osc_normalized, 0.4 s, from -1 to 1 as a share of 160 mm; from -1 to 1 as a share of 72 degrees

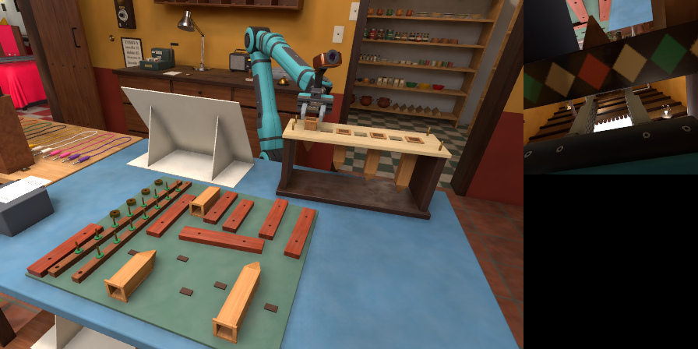R 525 78 1015, 97 -20 -15, 20 98 0, 41. Base. Camera 1351 -55 1248, -88 -1 -47, -3 100 4

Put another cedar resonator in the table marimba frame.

[0.005, -0.002, -0.060, 0.000, 0.000, 0.000, 0.35, 0.000, 0.000, 0.000]
